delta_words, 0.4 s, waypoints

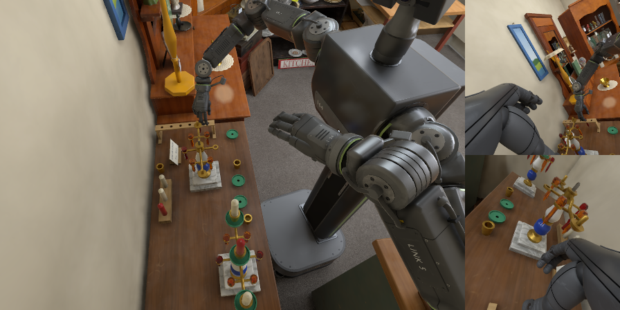R -109 799 762, 9 100 0, -23 2 -97, 46, tips 13 10 105, 20 68 105, 6 69 106, -8 34 55, -18 33 50. L 128 389 317, -12 88 46, 67 42 -62, 81, tips 13 10 103, 18 -89 104, 3 -90 105, -11 -90 102, -24 -88 86. Base. Camera 951, 0 81 58, 100 0 0

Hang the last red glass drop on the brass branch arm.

R left 45 down 26 away 39 cw 12 tipleft 4 close 1t500500500i500500500m500500500r500500500l500500500 L right 0 tipaway 0 B500500500
